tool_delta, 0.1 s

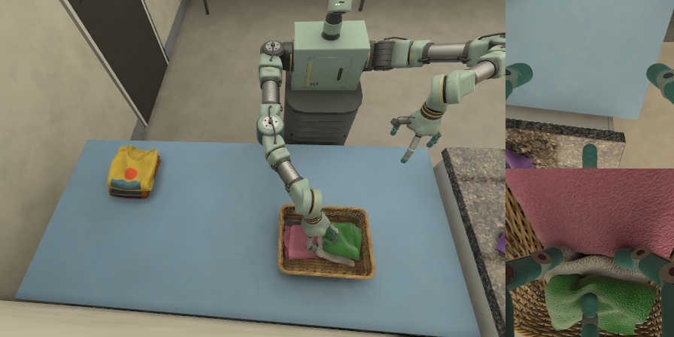R 173 974 260, 26 94 -21, 57 3 82, 57, tips 0 -38 146, 30 18 146, -31 18 147. L 479 790 522, -1 100 -7, -51 6 86, 120, tips 0 68 146, 59 -34 146, -59 -34 146. Base. Camera 1835, -6 87 49, 100 7 0

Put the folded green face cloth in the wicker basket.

R500499498500500500506t500501501i501500500m494504501 L500500500500500500501t500500501i500500501m500500501 B500500500
